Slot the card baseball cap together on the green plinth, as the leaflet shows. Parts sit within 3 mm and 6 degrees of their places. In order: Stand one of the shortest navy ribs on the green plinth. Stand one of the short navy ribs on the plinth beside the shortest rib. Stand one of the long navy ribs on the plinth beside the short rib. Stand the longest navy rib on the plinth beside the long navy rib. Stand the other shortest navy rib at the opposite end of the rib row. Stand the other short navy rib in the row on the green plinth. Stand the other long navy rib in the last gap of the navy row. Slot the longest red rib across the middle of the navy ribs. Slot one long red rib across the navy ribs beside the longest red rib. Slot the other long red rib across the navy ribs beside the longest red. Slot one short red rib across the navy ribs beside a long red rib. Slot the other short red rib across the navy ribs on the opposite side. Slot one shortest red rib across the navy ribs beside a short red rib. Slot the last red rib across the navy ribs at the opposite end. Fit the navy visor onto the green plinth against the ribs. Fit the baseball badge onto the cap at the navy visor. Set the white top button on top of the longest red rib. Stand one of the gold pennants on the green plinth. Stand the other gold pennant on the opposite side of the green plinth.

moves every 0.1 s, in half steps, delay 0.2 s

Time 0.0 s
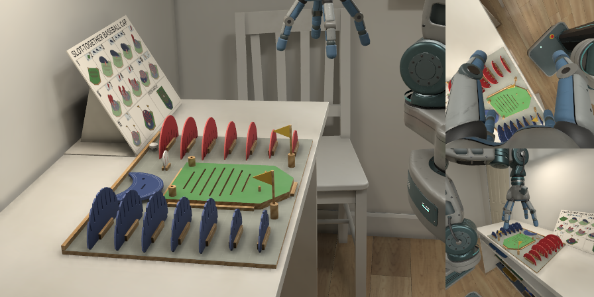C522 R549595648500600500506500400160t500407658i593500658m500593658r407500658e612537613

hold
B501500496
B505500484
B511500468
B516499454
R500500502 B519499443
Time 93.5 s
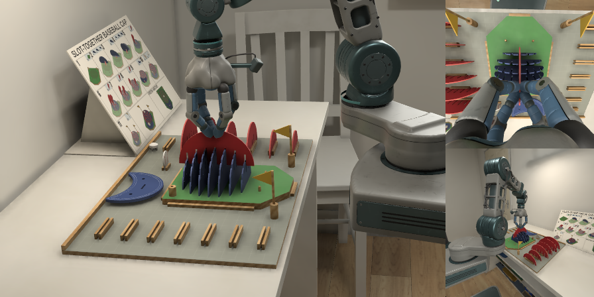C522 R487630610502600498417500445004t500489657i512500657m500512656r488500656e552538622

R500514500i483499490m501485492r515499491
R500516500i483499490m502484491r515499491
R500522500i483499490m502484491r515499491
R500524500i483499490m502485491r515499491
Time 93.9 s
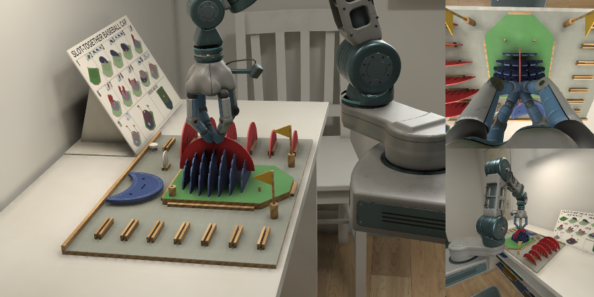C522 R487634610502600498417500445004t500489657i512500657m500512657r488500656e551539622

R500516500i482498490m502485491r515498491
Ri482498490m502485491r515498491
Ri483498490m502485492r515498491
Ri483498490m502485492r515498491
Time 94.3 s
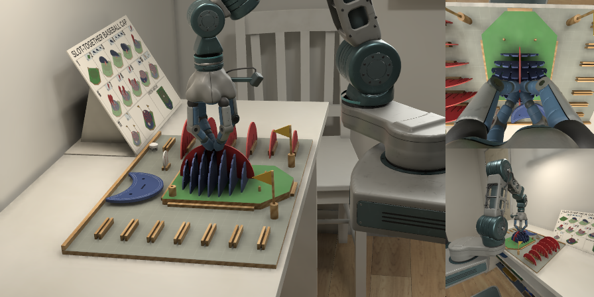C522 R487637610502600498417500445004t500489657i512500657m500512656r488500656e550539622

Rt500508496i487499493m501488494r512499494
Rt500503499i495500498m500496498r504500498
Rt500499500i501500500m500501500r499500500
Rt500497500i503500500m500503500r497500500
Rt500496499i504500499m500504499r496500499
hold
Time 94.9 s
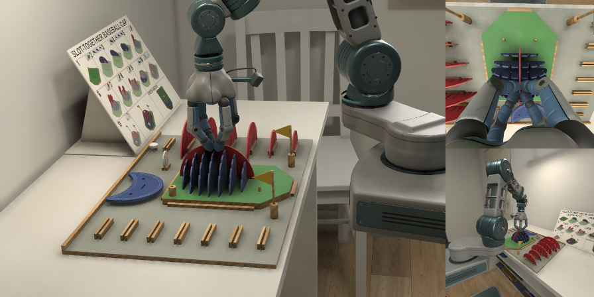C522 R487637610502600498417500445007t500487657i514500658m500514657r487500657e550539622

Rr498500500
Rt500499501m500501501
Rt500498501i501500501m500501501r499500501
Ri501500501m500501501r499500501
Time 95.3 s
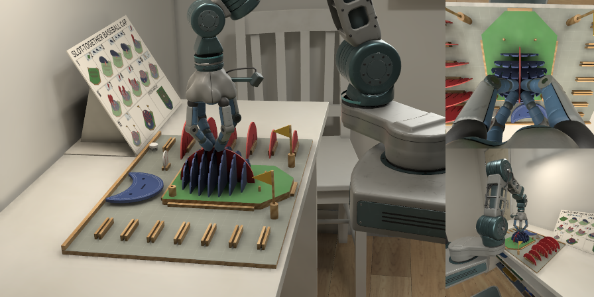C522 R487637610502600498417500445014t500484656i517500657m500517656r483500656e550539622

Ri501500501r499500501
Ri501500500
hold
R500500500500502500500m500501500
R500496502500510500500
R500490504500520500500
R497486512500528500500
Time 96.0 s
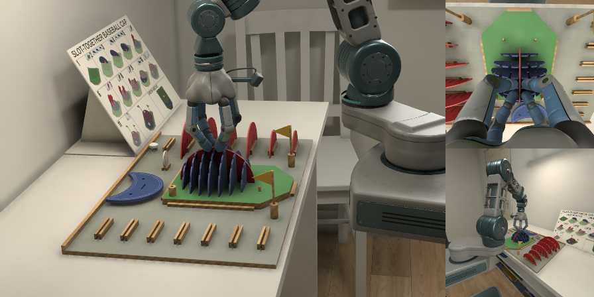C522 R487637610502600498415500448017t500482657i518500657m500518657r482500658e550539622

R494486521500534500500
R491488533500538500500
R490490543500538500500
R486494551502538500500
